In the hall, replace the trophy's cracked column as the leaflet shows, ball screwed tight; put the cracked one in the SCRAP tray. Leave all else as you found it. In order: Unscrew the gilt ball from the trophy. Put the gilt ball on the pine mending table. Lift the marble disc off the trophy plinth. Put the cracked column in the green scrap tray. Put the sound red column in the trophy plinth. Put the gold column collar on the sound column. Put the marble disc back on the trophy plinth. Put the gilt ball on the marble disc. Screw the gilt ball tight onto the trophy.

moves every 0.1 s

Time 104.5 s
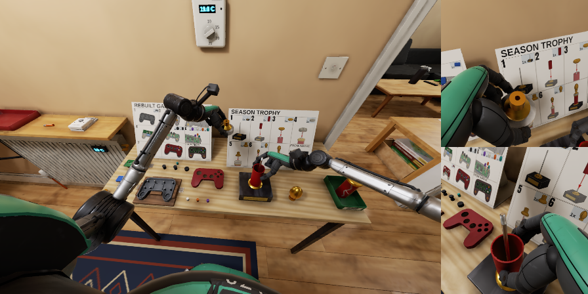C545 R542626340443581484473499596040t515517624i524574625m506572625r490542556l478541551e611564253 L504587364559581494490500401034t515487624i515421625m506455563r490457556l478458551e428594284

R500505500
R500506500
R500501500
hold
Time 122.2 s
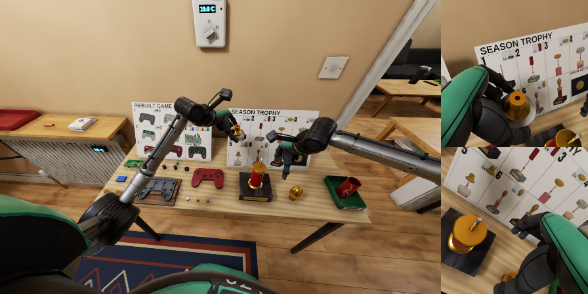C545 R560611334497598482516518597082t515498625i524595625m506595625r490540566l479539560e613550256 L515588355558580490483500401034t515487624i515421625m506455563r490457556l478458551e432596283

R551534489487519503500e509504484 L540502469500507500500
R549534489488518503500 L540503469500507500500
R543530491489516503500 L537503471500506499500
R532522493492512502500 L531506476500506499500
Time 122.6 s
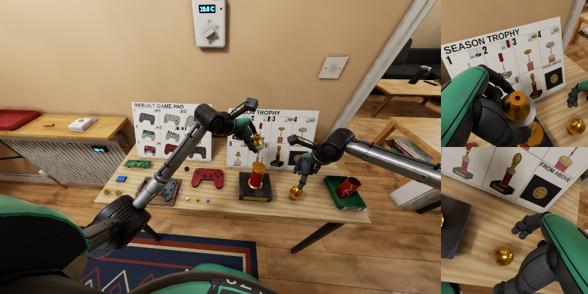C545 R579623329486594468538535586082t515498625i524595625m506595625r490540566l479539560e616552250 L531589343558580485474500403034t515487624i515421625m506455563r490457556l478458551e439597282

R520514496495508502500 L522512483500504500500
R509506498 L511516491500502500500
L503517496
L500514499
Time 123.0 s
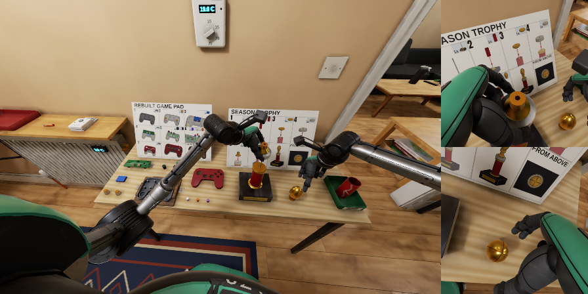C545 R582625328483593466541538583082t515498625i524595625m506595625r490540566l479539560e617553249 L535594339557580483471500404034t515487624i515421625m506455563r490457556l478458551e441599280

R499501500 L499509500
L500504500
L500502500
hold
hold
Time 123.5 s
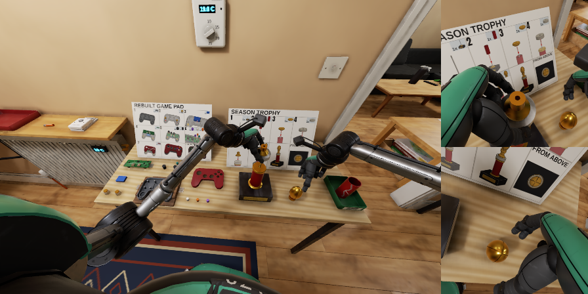C545 R582625328483593466541538583082t515498625i524595625m506595625r490540566l479539560e617553249 L535596339557580483471500404034t515487624i515421625m506455563r490457556l478458551e440600279

hold
L501501499
L504501499
L504503499
L502505500
